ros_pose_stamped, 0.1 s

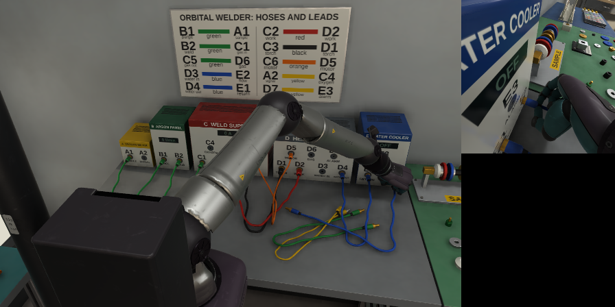R 662 -475 30, 43 0 -90, 0 -100 0, 0, tips 16 38 106, 19 55 108, 7 45 63, -10 43 56, -22 42 51. Base. Camera -369 -211 761, 83 21 -53, 21 -98 -5
pose: {position: {x: 0.6622, y: -0.4748, z: 0.0301}, orientation: {x: -0.975, y: 0.001, z: -0.222, w: 0.001}}
gripper: {position: 0.0000}
thumb: {thumb_x: 0.0162, thumb_y: 0.0376, thumb_z: 0.1062}
index: {index_x: 0.0187, index_y: 0.0546, index_z: 0.1083}
middle: {middle_x: 0.0067, middle_y: 0.0455, middle_z: 0.0626}
ring: {ring_x: -0.0098, ring_y: 0.0428, ring_z: 0.0565}
little: {little_x: -0.0220, little_y: 0.0419, little_z: 0.0513}
base: {forward: 0.0000, left: 0.0000, turn_left: 0.000}

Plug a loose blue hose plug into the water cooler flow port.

pose: {position: {x: 0.6646, y: -0.4741, z: 0.0309}, orientation: {x: -0.975, y: -0.001, z: -0.223, w: 0.001}}
thumb: {thumb_x: 0.0192, thumb_y: 0.0457, thumb_z: 0.1012}
index: {index_x: 0.0207, index_y: 0.0476, index_z: 0.1023}
middle: {middle_x: 0.0067, middle_y: 0.0445, middle_z: 0.0676}
ring: {ring_x: -0.0098, ring_y: 0.0418, ring_z: 0.0585}
little: {little_x: -0.0220, little_y: 0.0409, little_z: 0.0523}
